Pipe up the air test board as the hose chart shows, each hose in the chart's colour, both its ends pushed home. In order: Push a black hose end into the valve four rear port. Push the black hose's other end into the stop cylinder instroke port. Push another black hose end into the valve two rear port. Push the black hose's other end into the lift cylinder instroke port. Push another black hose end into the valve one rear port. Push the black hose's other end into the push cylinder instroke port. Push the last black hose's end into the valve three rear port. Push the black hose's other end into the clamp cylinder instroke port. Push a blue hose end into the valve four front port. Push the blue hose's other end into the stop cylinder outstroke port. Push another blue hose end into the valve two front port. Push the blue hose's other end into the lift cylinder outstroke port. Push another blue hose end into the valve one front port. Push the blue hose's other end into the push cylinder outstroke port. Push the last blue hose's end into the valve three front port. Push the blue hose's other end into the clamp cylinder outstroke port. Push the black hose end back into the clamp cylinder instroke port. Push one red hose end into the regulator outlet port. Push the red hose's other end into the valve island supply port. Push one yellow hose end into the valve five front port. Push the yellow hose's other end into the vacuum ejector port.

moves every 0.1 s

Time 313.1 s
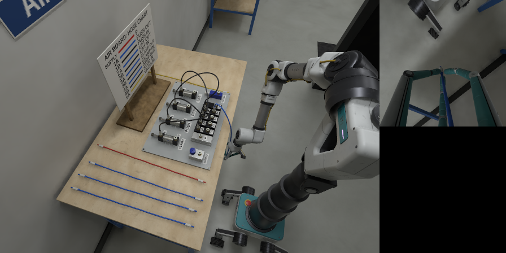C556 R562820411482598506402481504010t500488699i509505699m490506698e610677449

Rt500503501i498499501m502499501
Ri498499501m502499501
Rt500504500i497498500m503498500
Rt500505500i496498500m504497500
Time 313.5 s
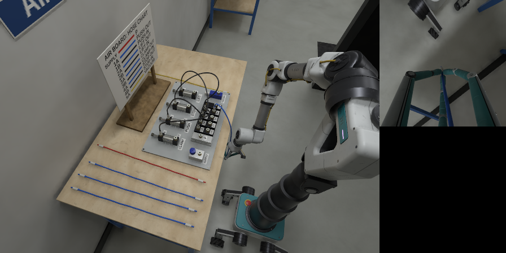C556 R562820411482598506402481504005t500491700i506504699m492506700e610677449

Rt500501500i496498500m500499500
Rt500503499i498499499m503498499
Rt500507497i494496497m507495497
hold
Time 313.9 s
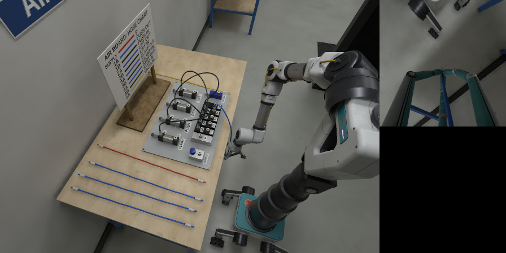C556 R562820411482598506402481504004t500491700i505503699m492505700e610677449

hold
R505487499500499500500
R511472498500497500500t500507498i493496498e506481516
R519454497500496499500e512469526
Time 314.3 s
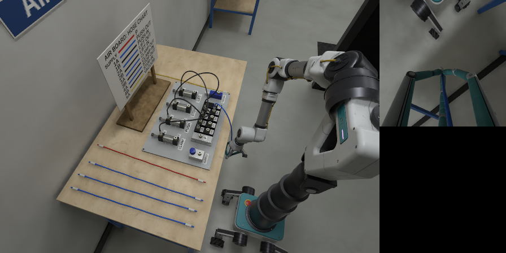C556 R564815411482598506402481502003t500492700i505503700m492505700e611674452

R524441496500495498500e517461530
R528431497500494497500m508495497e523455532
R529425499501493497500t500507498i493495497e527450531
R527423505500492496500t500508497i492495496m509494496e530446529
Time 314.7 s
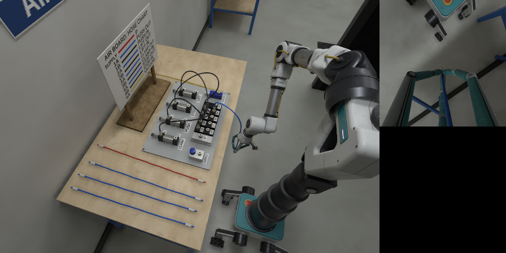C556 R574792410484599505401484494003t500492700i505503700m492505700e617660462

R522423512499492495500t500509497i491494496m510493496e534441527
R517424523496492492500
R513425531493492489500
R510426536490491487500
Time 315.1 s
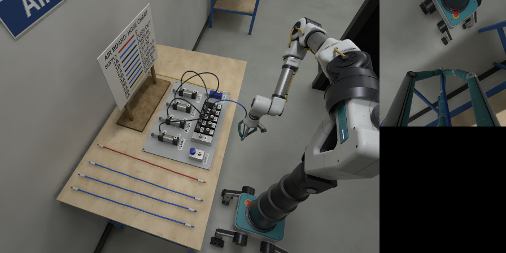C556 R579769417491600500401491487003t500492700i505503700m492505700e630639470

R508426537489491486500
R506426537489490488500
R503426534491490490500
R496425531493488493500
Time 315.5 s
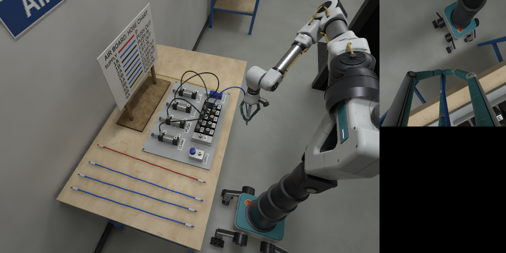C556 R583741431506599487403503475003t500492700i505503700m492505700e647621471

R489424528495487496500
R481424526498486498500
R476424525500485501500
R472424523503484503500
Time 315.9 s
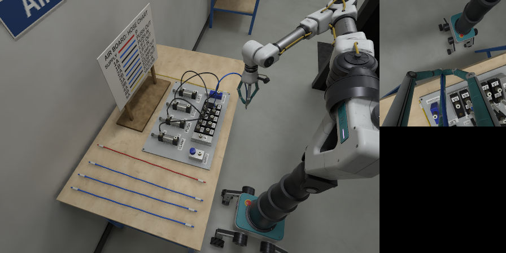C556 R576716440509599486409502459003t500492700i505503700m492505700e655616469

R470425523505482505500
R468427522507478506500
R466431522508474507500
R462437521507470507500
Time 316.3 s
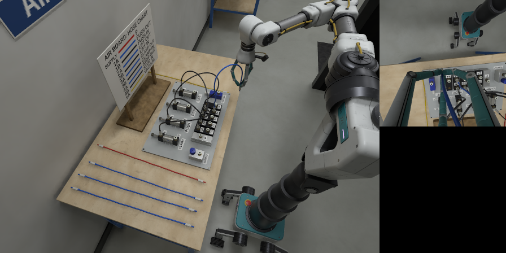C556 R565692449503600496423500436002t500492700i505503699m492506700e653614470

R460445520505466506500
R458457516503462504500
R456470512502458502500
R455482508501455501500
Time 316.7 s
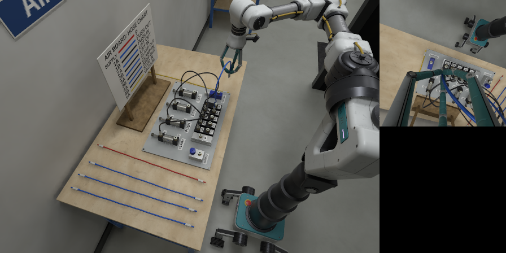C556 R550678455500600500459499409002t500492700i505503699m492506700e642614472

R455489506501453500500
R455493505501452500500
R455495503501452500500
R454496501501452501500
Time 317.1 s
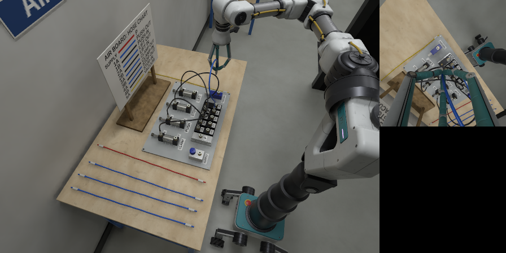C556 R534676457500600500514500401002t500492700i505502699m492506700e625614474

R454497497501452501500
R453498490500452501500
R452501482500453501500
R452505476501454500500
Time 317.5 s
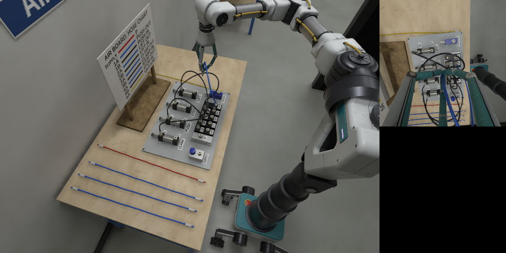C556 R518676454500600499565500424002t500492700i505502699m492506700e609615472

R455510473501457501500
R463520476501465501500
R472530482500474501500
R483537489500484501500e485488496
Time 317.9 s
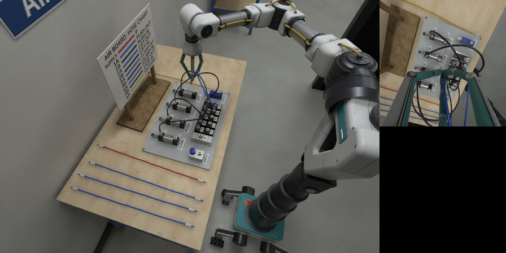C556 R505684447500600500590500455002t500492700i504502699m492505700e595619469

R491539495t500506498i494497497m508495497
R496529499500497501500
R500519499t500507498i493496497m509494497
R500508499
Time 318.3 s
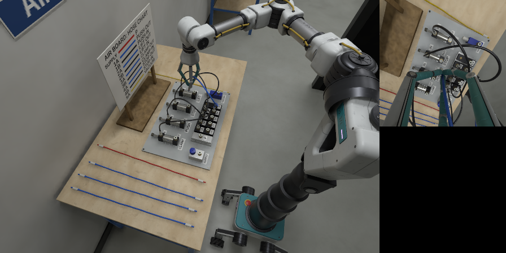C556 R503694447500600500592500460002t500493700i504502699m491506700e592616468

hold
R501500498t500507497
hold
Rm510493496
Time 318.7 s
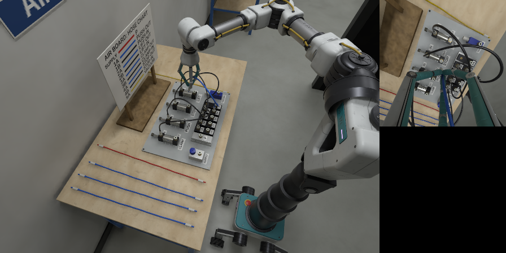C556 R503694447500600500592500460002t500492700i504502699m492506700e593616468

Rt500508497i492496497
R500505498
R500515497
R499529496
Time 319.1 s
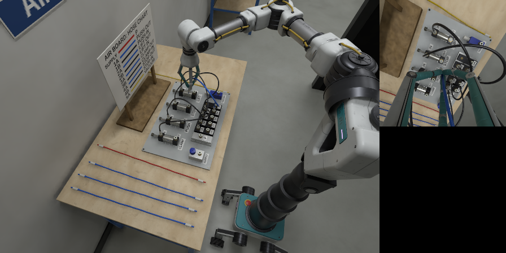C556 R503698446500600500591500460002t500493700i504502699m492506700e592617468

R499540496
R499543496
R500539497
R500529497e497510498
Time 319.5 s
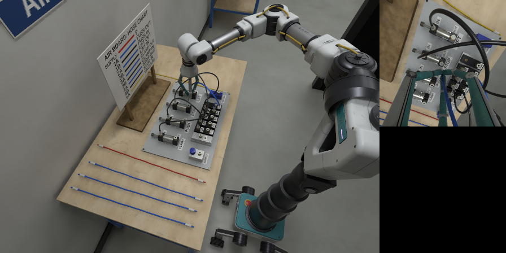C556 R502712446500600500591500460002t500493700i504502699m492506700e591623467

R500518498
R500509498
Rm511493496
R501500498
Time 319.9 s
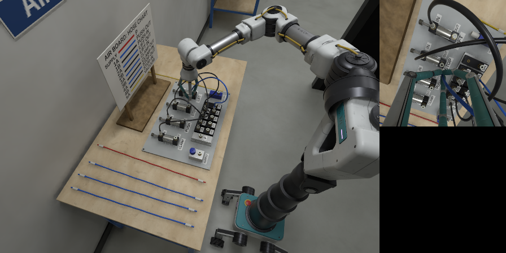C556 R502716445500600500592500460002t500493700i504502699m492506700e590624467

hold
hold
hold
hold
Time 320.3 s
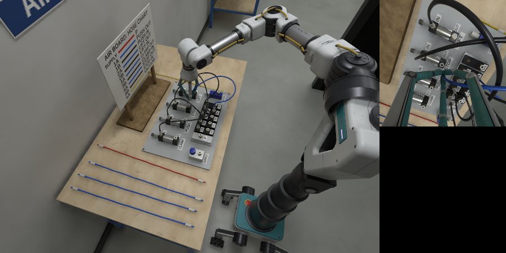C556 R502716445500600500591500460002t500493700i504502699m492506700e590624467

hold
hold
hold
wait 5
R501504501
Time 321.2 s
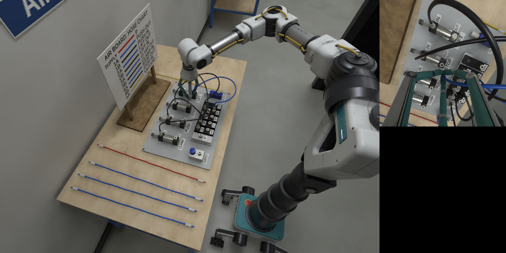C556 R502716445500600500592500460002t500493700i504502699m492506700e590624467

R502510504
R502512503
R502510500
R501507497
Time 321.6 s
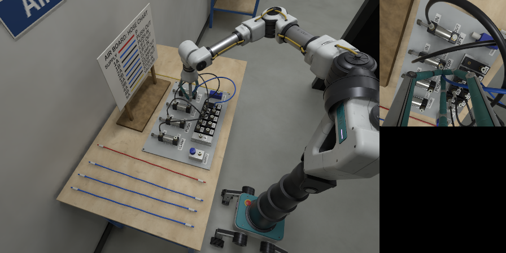C556 R502719447500600500592500460002t500493700i504502699m492506700e590626467

R500505496
R500504497
R501504497
R501504497
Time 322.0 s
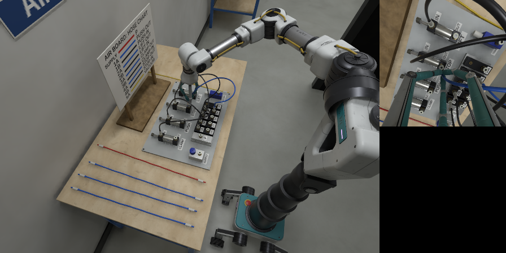C556 R502721446500600500592500460002t500493700i504502699m492506700e590627466

R501503498
R500502500
R498501501
R497500502
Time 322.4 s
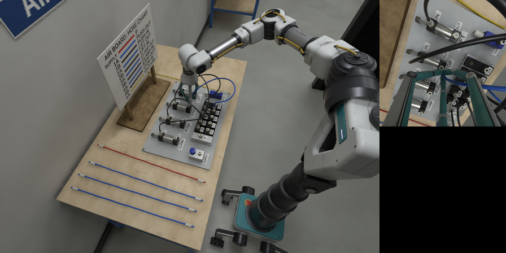C556 R502723446500600500592500460002t500493700i504502699m492506700e589627466

R497499502
R498500502501500500500
R500502500
hold
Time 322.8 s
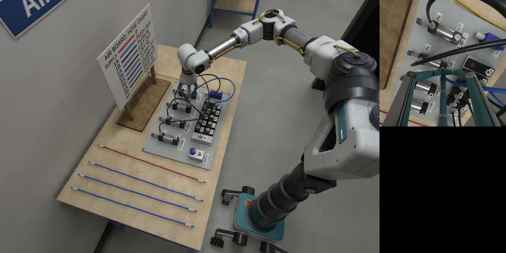C556 R501723447500600500592500460002t500493700i504502699m492506700e589628466

hold
hold
hold
R501495498
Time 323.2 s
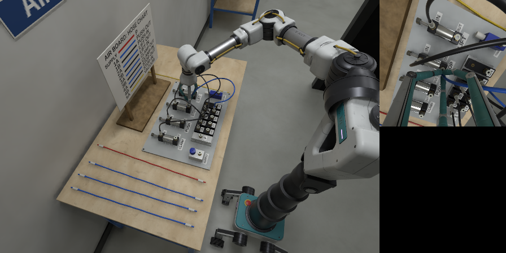C556 R501724447500600500592500460002t500492700i504502699m492506700e589628466

R502491498
R503487497
R504484497
R504484496
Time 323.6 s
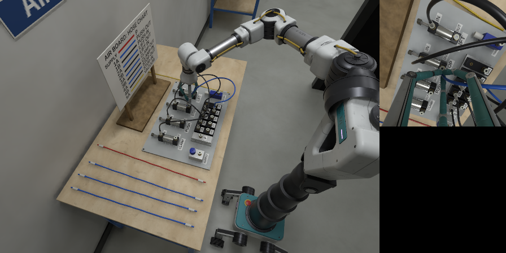C556 R502721447499600500592501460002t500493700i504502699m492506700e590627466

R503486496
R502490497
R501493498
R501495498
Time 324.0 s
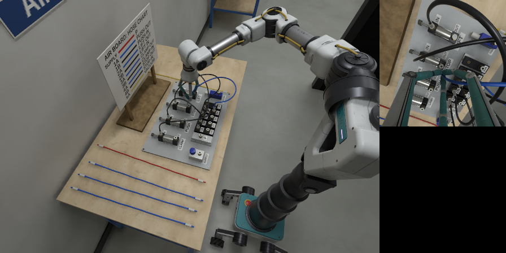C556 R502717446500600500592501460002t500493700i504502699m492506700e590625467

hold
hold
hold
hold
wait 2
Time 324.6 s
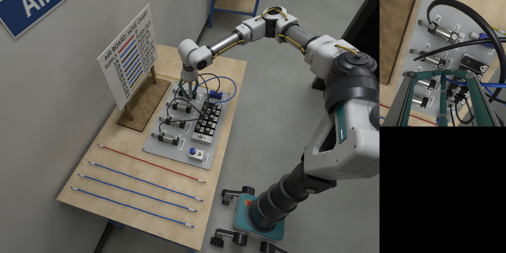C556 R502717446500600500592500460002t500493700i504502699m492506700e590625467

R507504503
R512508507
R513510506
R508509502
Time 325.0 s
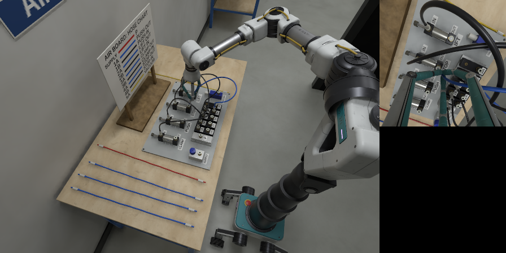C556 R506719448500600500592500460002t500493700i504502699m492506700e593626468

R503507498
R500506496
R500504496
R500504497e497499499
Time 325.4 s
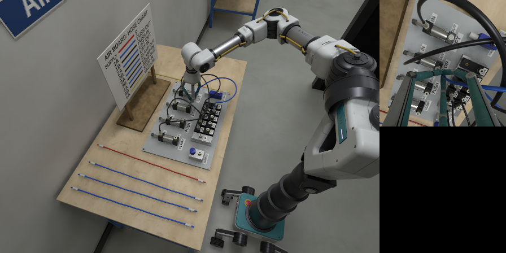C556 R506722447500600500592501460002t500493700i504502699m492506700e593627467

R501504497
R500504498
R497504498
R495503499
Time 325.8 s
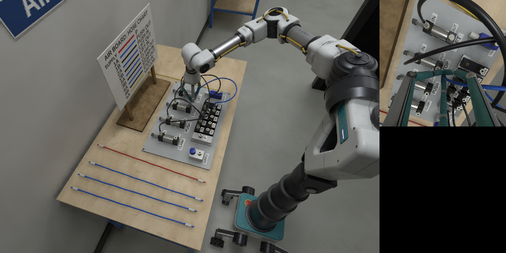C556 R505722447499600500592501460002t500494699i504502699m493507700e592626467

R493503499
R492503499
R491503499
R492504499
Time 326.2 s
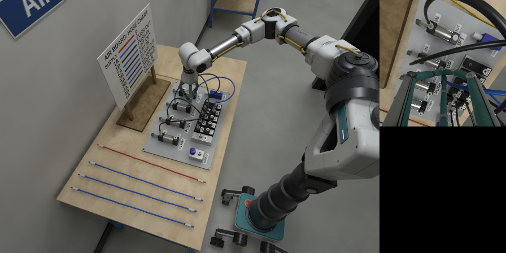C556 R502722447499600500592501460002t500494699i504502699m493508700e590627466

R495506499
R498507500
hold
hold
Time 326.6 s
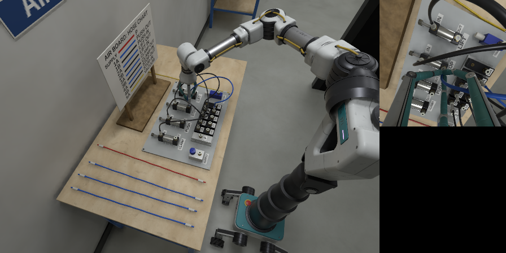C556 R500722447499600500592501460002t500493699i504502699m494508699e588627466

hold
R505504499
R507501499
R510496499
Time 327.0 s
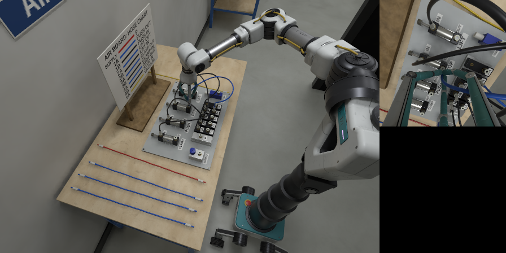C556 R501722447499600500592501460002t500493699i504502699m493508700e589627466

R512491499
R512488499
R510486498t500506499i495498498m506493497
R507489498
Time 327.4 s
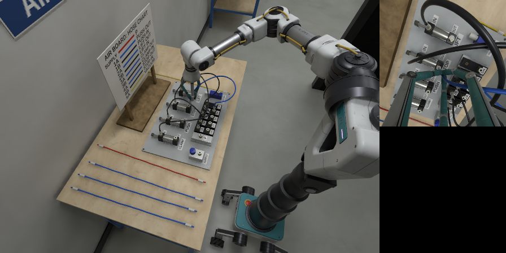C556 R505719447500600500592501460001t500493699i504501699m494508700e592625467

R504493498
Rm506492497
hold
hold
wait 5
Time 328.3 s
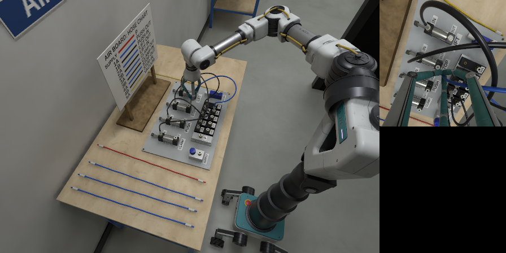C556 R505718447500600500592500460002t500493700i504502699m494508700e593625468

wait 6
R501501502
R502504505
R502507504
R501507500
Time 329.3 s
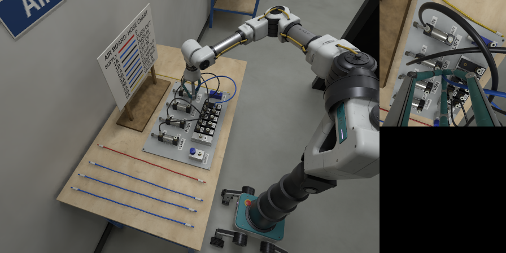C556 R506719449500600500592500460002t500493700i504502699m494508700e594625468

R500506497
R500505496
R500505497
R501504497
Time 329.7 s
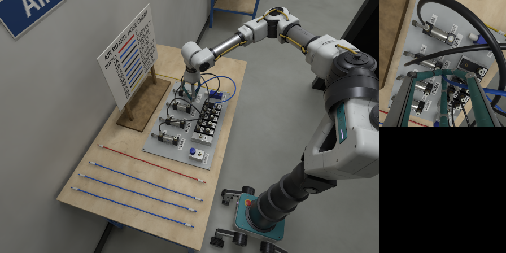C556 R506721448500600500592500460002t500493700i504502699m494508700e593626467

R501503497
R500502498
R497500498
R494499498
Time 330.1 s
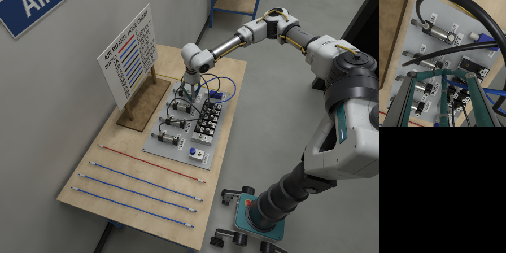C556 R505723448500600500592500460002t500493700i504502699m494508700e592627467

R492497498
R491497498
R490497498
R490498498
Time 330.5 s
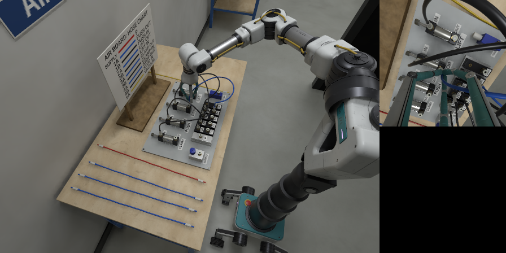C556 R502723447500600500592500460002t500493700i504501699m494509700e590627466

R493501498
R497503498i493497498m507491497
R499504498t500507497i493497497
hold
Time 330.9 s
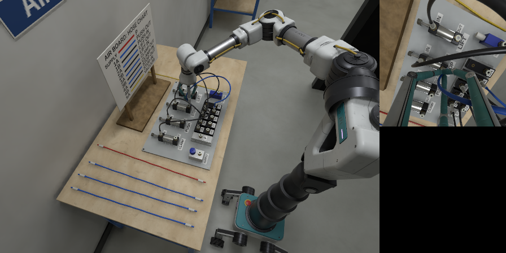C556 R501723447500600500592500460002t500493700i505501699m494508700e588628465

Ri493498498m506491497
Rt500506498
hold
hold
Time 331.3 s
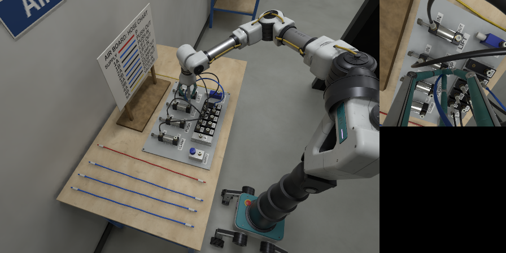C556 R500724447500600500592500460002t500493700i505501699m494508700e588628465

hold
R501498499
R503496499
R506492499
